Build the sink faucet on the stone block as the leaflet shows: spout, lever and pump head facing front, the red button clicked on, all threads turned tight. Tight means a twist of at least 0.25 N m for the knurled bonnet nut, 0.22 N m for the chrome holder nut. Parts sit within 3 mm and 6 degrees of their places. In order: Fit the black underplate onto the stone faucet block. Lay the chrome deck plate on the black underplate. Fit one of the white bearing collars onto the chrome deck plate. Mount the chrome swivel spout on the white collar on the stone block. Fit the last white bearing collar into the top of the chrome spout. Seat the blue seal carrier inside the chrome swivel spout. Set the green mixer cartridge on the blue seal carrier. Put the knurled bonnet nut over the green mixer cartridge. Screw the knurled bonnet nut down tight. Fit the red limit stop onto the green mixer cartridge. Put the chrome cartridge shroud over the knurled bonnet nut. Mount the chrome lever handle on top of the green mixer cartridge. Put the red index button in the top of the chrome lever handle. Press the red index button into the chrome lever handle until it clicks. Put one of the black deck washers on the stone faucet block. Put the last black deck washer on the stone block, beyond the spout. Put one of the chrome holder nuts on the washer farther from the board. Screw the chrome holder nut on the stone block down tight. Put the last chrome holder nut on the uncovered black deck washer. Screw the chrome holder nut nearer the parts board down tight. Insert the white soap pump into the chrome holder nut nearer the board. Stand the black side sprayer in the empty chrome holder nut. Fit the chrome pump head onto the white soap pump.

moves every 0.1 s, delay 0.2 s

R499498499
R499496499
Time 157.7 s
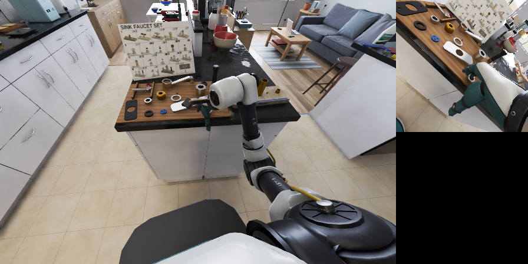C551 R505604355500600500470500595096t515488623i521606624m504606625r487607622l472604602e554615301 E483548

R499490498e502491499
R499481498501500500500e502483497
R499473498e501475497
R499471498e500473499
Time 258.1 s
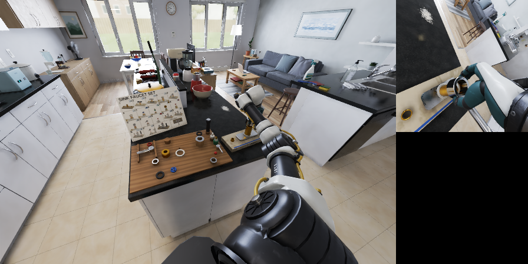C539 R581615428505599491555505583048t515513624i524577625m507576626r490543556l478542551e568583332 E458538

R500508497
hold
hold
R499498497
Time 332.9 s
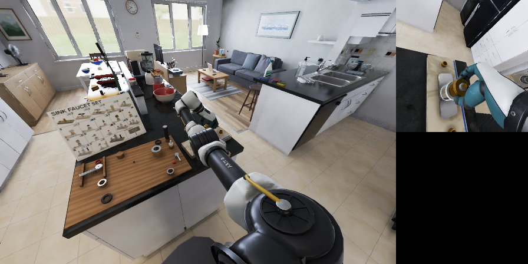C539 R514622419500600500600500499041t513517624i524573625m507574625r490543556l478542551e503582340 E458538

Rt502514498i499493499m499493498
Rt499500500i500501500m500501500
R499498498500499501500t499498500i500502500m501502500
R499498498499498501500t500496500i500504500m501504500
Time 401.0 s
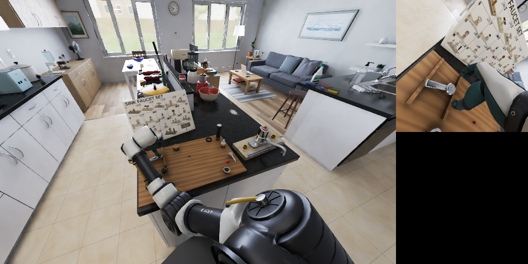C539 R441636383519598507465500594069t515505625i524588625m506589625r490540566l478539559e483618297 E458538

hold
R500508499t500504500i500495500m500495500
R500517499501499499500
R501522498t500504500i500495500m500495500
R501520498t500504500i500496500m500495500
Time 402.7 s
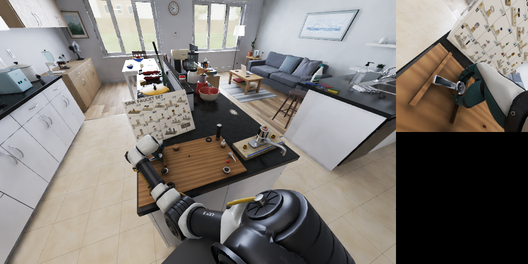C539 R441648383520598508464500593042t515518625i524575625m506575625r490540566l479539559e485620295 E458538

Rt500504500i500495500m500495500
Rt500505500i500495500m500495500
Rt500505500i500495500m500495500
Rt499500500i500499500m500495500
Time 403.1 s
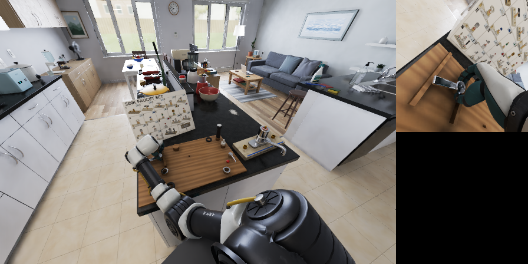C539 R441648383520598508464500593032t515522625i524570626m506569625r490540566l479539559e485620295 E458538

Rt500507498i500496499m500497499
Rt501519495i499491498m500493497r500500497l500500498
Rt503529491i498487496m500489495
Rt503530490i498486495m499488494r500500497l501500497
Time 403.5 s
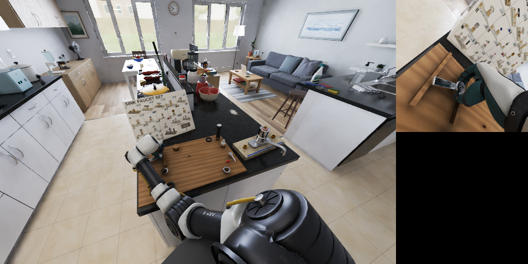C539 R441648383520598508464500593029t515523625i524568626m506566626r490540566l479539559e485620295 E458538

Ri498484495m499487494r500500497
Rm499487495r500500497l501501498
Rr500500497l500500498
Rr500500497l500500498
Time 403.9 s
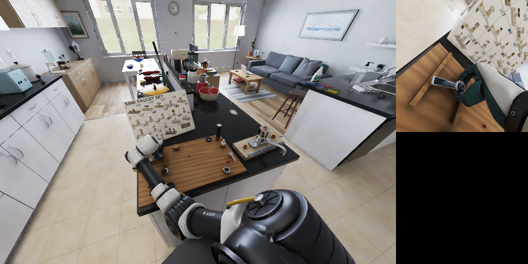C539 R441648383520598508464500593027t515525624i524568625m506566625r490540562l479539556e485620295 E458538

R500496499
R500485499r500501497l500501498
R502471500500499500500
R509458502500494500500
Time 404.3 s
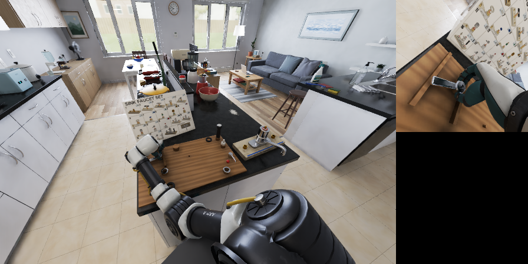C539 R441647383520598508464500593027t515525624i524568625m506566625r491540559l479539554e485620295 E458538

R518450506500489500500r499501499l500501499
R524447508500485500500
R528447510500482500500
R534452513500478500500r500501499l500501499
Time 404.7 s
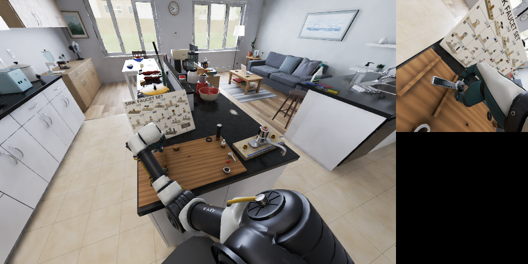C539 R446631386519598510455500589027t515525624i524568625m506566625r490541557l479541552e486619299 E458538

R539460515499474500500
R544475516499471500500
R547488517500470500500
R548499517500469500500
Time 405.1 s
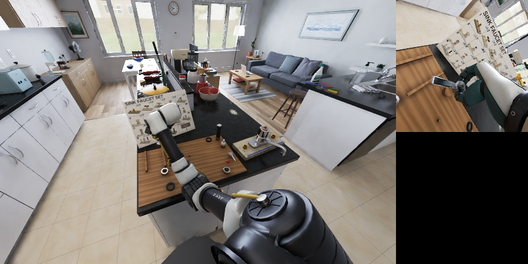C539 R460614391515598515428500570027t515525624i524568625m505566625r490542556l478542551e497616313 E458538

R547502517499469501500
R548507517499469501500
R548513518499469501500
R543514516499473501500
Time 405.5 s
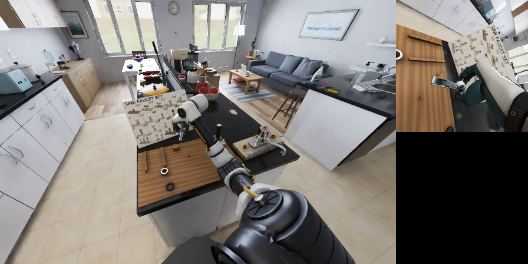C539 R478613399508598521406500533027t515525624i524568625m505566625r490542556l478542551e530611327 E458538

R533512513499479501500
R520508508500488501500
R508503503500495501500
hold
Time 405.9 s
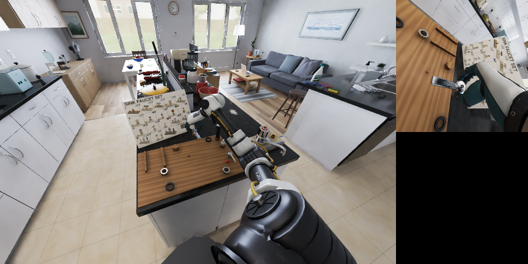C539 R493619405500598521400500498027t515525624i524568625m505566625r490542556l478542551e550599331 E458538

R500498498
hold
hold
Rt504528490i497483495r500501500 B497497500
B492493500
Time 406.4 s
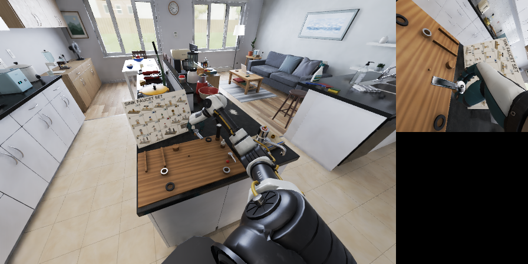C539 R494620406499598521400499496027t515525624i524568625m505566625r490542556l478542551e552598332 E458538

B487488500
B483483500
R503498498 B479479499
B475476499
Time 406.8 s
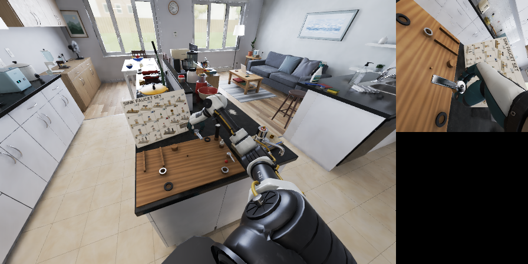C539 R495620406499598521400500496027t516525624i523569625m505566625r490543556l478542551e554598332 E458538

B473473499
B471472500
B470471500
B470471499
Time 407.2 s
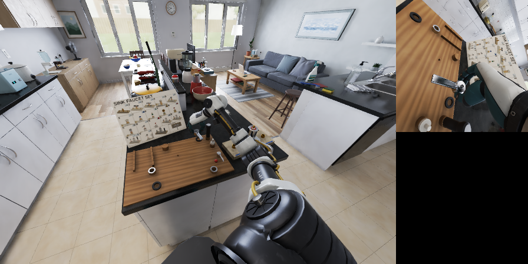C539 R495620406499598521400499497027t516525624i523569625m505566625r490543556l478542551e553598332 E458538

B472472499
B473473499
B475476500
Rt502528491 B479480500
